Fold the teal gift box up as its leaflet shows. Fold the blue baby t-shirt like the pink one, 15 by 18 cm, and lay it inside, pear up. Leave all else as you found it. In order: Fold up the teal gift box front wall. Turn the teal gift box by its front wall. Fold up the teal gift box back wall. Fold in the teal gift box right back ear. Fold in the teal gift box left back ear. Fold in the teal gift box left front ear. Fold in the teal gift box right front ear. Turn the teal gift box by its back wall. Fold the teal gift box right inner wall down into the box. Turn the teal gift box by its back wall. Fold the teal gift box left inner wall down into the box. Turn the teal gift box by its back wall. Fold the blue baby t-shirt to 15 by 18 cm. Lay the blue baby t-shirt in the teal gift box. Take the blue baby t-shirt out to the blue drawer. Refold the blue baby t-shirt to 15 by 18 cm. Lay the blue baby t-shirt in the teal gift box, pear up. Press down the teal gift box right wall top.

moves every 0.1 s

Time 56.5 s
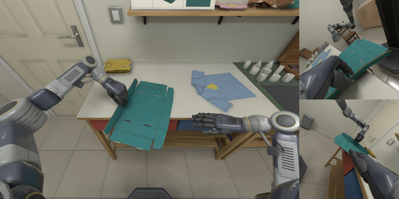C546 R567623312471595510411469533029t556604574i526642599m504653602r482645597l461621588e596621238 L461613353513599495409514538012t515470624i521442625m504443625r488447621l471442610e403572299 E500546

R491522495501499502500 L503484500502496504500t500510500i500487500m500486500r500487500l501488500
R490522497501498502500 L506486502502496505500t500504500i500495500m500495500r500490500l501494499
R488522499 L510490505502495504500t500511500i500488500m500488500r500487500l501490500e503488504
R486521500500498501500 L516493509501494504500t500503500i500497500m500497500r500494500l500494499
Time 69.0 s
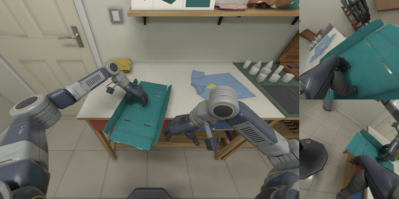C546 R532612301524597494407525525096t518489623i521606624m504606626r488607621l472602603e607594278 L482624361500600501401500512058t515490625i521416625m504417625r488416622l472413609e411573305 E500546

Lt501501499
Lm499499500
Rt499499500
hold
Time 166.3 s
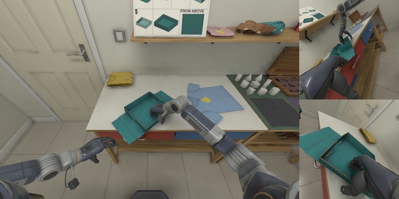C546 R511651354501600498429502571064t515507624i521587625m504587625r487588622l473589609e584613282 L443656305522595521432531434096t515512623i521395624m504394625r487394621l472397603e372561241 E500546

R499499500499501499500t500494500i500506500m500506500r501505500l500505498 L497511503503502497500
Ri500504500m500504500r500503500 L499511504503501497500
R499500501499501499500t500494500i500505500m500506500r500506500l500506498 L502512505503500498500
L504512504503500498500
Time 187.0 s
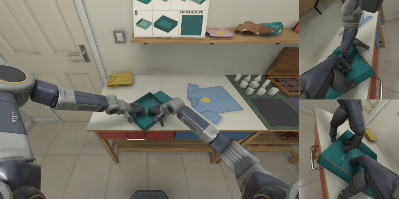C546 R509656357503600498432503573096t515487623i521606624m504608625r487607622l472604602e580614285 L483646352504600503426504432033t515476624i521428624m504428623r488433621l472431609e410546305 E500546

L493518494496500506500t502480494i500512498e502509503
L493516494e498510501
L494514495496500504500t501486497i500509500m500504501r500498500l500498500e499509501
Rm500492502 L495512495t500499499i500502500m500499501r500493500l500493500e497510500
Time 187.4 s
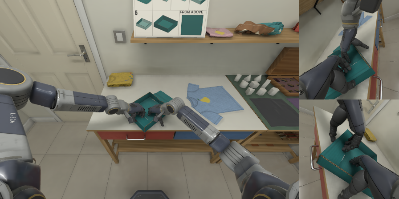C546 R509656357503600498432503573096t515487623i521606624m504607625r487607622l472604602e580614285 L483646352503600503426504433032t515475624i521428625m504428624r488433621l472431609e409547304 E500546

L495510496497499504500t500506500i500497501m500497502r500491500l500491500e497510500
L496509496t500508500i500496500m500496501r500492500l501492500e498507500
Rm500492503 L497507497498500503500t500510501i500494501m500494502r500494500l501494500e498509500
L498505498499500502500t500505501i500493501m500493502e497507499
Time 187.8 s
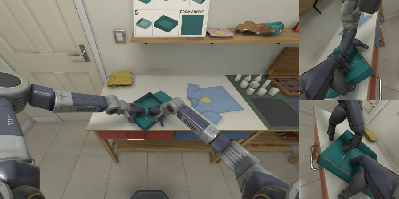C546 R509656357503600498432503573096t515487623i521606624m504607625r487607622l472604602e580614285 L482646351502600502426503432043t515483624i521425625m504425624r488423621l473421609e406550303 E500546

Lt500502500e499504500
Li500499500m500493503
Li500502500
hold
Lm501495502
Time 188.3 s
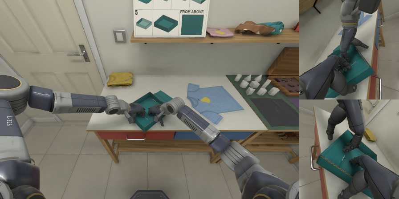C546 R509656357503600498432503573096t515487623i521606624m504606625r487607622l472604602e581614285 L482646351502600502426503432048t515485624i521421626m504421625r488422621l473419609e406551303 E500546

L498507498
L497509497
L497510497
L497512496m500497501
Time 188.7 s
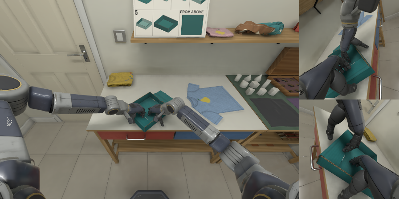C546 R509656357503600498432503573096t515487623i521606624m504607625r487607622l472604602e581614285 L482646351502600503426504432049t515485624i521421626m505420625r488422621l473419609e405552302 E500546

Li500501499m500498502
hold
hold
L497508497m499499502
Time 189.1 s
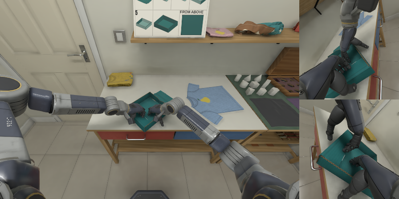C546 R509656357503600498432503573096t515487623i521606624m504607625r487607622l472604602e581614285 L482646351503600504426505432049t515485624i521422625m504420625r488422621l473419609e405552302 E500546

L498504497
L498501498498500501500
L499497499m500500502
L500494500500500500500m500501501
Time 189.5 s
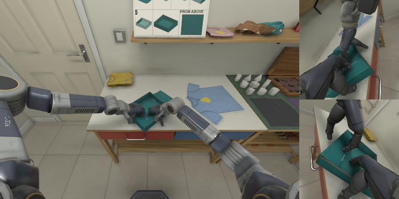C546 R509656357502600498432503573096t515487623i521606624m504606625r487607622l472604602e581614285 L482645351503600503426504432049t515485624i521422625m504419627r488422621l473419609e405551302 E500546

L500492501m500502500
L500492501
L500493500500499499500m500501500
Rm501493502
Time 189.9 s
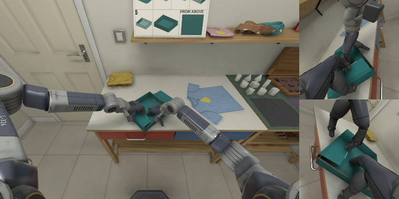C546 R509656356503600498432503573096t515487623i521606624m504606625r487607622l472604602e581614284 L482642351503600503426504433048t515485624i521422625m504422626r488422621l473419609e404549301 E500546

L500500500500500500500
Lm500499499
hold
Rm500494503
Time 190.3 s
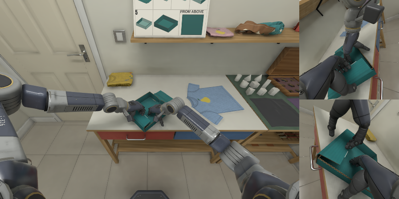C546 R509656356503600498432503573096t515487623i521606624m504606625r487607622l472604602e581614284 L482641351503600504427505432047t515485624i521422625m504423625r488422621l473419609e404549301 E500546

hold
Lm500498500
L500502500i500500501
hold
hold
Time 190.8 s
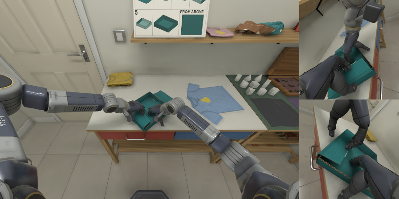C546 R509656356503600498432503573096t515487623i521606624m504606626r487607622l472604602e581614285 L482642351504600504427505432048t515485624i521422626m504421625r488422621l473419609e404549301 E500546

Rm500494502 Lm500501500
hold
L501502500
L501505500i499499500
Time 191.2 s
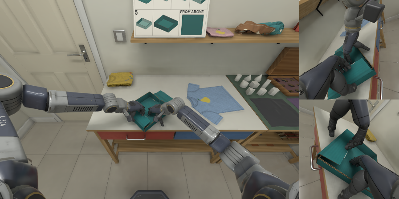C546 R509656356503600498432503573096t515487623i521606624m504606626r487607622l472604602e581614285 L482642351504600504427505432047t515485624i521422626m504422625r488422621l473419609e404549301 E500546

L501507500
L501507500
L500507500
Rm500494501 L500507500
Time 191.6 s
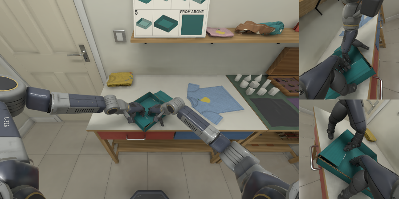C546 R509656356502600498432503573096t515487623i521606624m504606626r487607622l472604602e581614285 L483645351504600504426505432048t515485624i520422626m504422625r488422621l473419609e404551301 E500546

L500507500e502503502
L500507500i501500500e502504502
L500506500e501503501
Lm500499501
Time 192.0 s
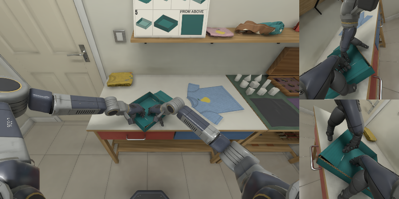C546 R509656356503600498432503573096t515487623i521606624m504606624r487607622l472604602e581613285 L483647351504600504427505432048t515485624i521422626m504422625r488422621l473419609e405553302 E500546

Rm501494503
hold
hold
L500503499t500497500i500502500m500501500r500501500l500501500
Rm500494503 L500504499t500491499i500505499m500502500r500502500l500503500
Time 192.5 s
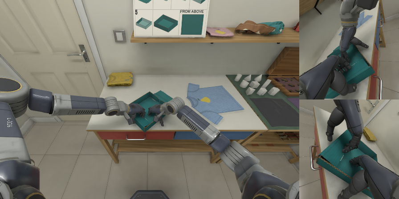C546 R509656356503600498432503573096t515487623i521606624m504607625r487607622l472604602e581614285 L482647351503600504427505432046t515483624i521423626m504422625r488422621l473420609e404553302 E500546

L499505499t501483497i499510498m500505499
L499505499t501482496i499510498m500506499r500503500l500503500
L499505499t501484496i500511498m500507499r500507500l500506500
L500505499t500494499i500506499m500504499
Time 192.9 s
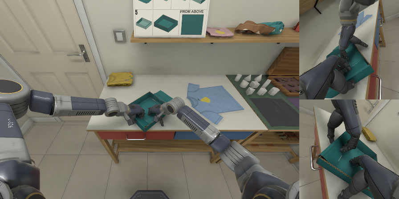C546 R509656357503600498432503573096t515487623i521606624m504607625r487607622l472604602e581614285 L482648351504600504427505432030t516472622i521429624m504426625r488428621l473426609e404554302 E500546

L500506499t500497500i500504500m500503500r500505500l500505500
L500507499t500496500i500504500
L500507499t500497500i500503500r500502500l500502500
L499506499t500499500i500501500m500500501
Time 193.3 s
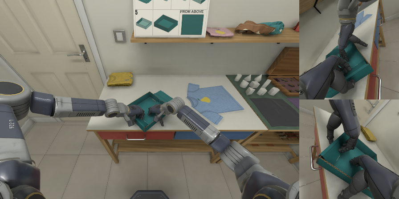C546 R509656357503600498432503573096t515487623i521606624m504606625r487607622l472604602e581614285 L482650351504600504427505432028t515472623i521430625m504428625r488431621l473429609e404556302 E500546

L499506499
L499507499
L499506499
Li500499500
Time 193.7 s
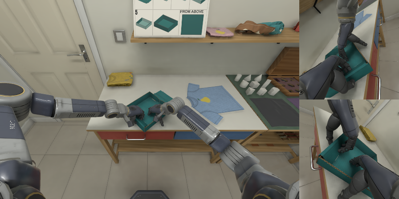C546 R509656357502600498432503573096t515487623i521606624m504606625r487607622l472604602e581614285 L482651351504600504427506432028t515473623i521430624m504428625r488432621l473430609e404557302 E500546

hold
hold
Rm500494502 L499504499t500498500i500503501m500502500l500502500
hold
L499504499
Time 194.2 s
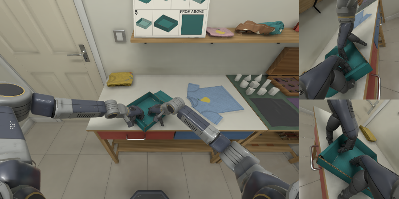C546 R509656357502600498432503573096t515487623i521606624m504606625r487607622l472604602e581614285 L482651351504600504427506432027t515472623i521431625m504429625r488432621l473431610e403557302 E500546

L499505498
L498505498t500498500
hold
L499504499t500499500
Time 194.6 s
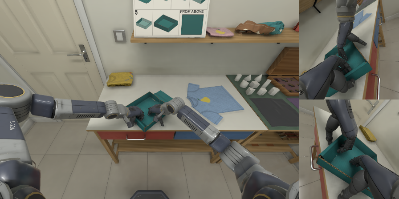C546 R509656356502600498432503573096t515487623i521606624m504606625r487607622l472604602e581614285 L481652350504600504427506432026t515471623i521431625m504429625r488432621l473431610e403558301 E500546

L498505498i500502499
hold
L498504498
L498504498i500502500
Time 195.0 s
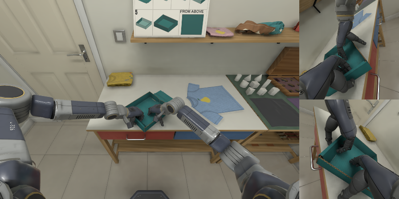C546 R509656356502600498432503573096t515487623i521606624m504606625r487607622l472604602e581614285 L481652350504600504427506432025t515470623i521431625m504429625r488432621l473431610e403559301 E500546

L498504498
L498504498
hold
hold
